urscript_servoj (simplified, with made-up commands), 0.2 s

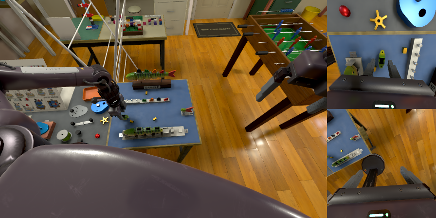R joints -17 139 44 121 -75 47 154, 386 -218 1229, 0 0 -100, 0 -100 0, 110. L joints 83 72 -114 107 -61 -11 49, 381 351 858, 0 0 -100, 96 28 0, 37. Torso joints 804. Base. Head 18 59. Camera 119 22 1499, 49 16 -86, 30 -95 0
right: servoj([-0.2945, 2.4194, 0.7667, 2.1122, -1.3128, 0.8229, 2.6874])
right: rq_move(0)
left: servoj([1.4430, 1.2484, -1.9859, 1.8675, -1.0623, -0.1910, 0.8600])
left: rq_move(170)
set_torso([0.804])
set_base([0.000, 0.000, 0.0000])
set_head([0.3069, 1.0279])

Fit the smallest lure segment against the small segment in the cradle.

left: servoj([1.4226, 1.2309, -1.9904, 1.8447, -1.0379, -0.1938, 0.8535])
set_base([0.000, 0.000, 0.0001])
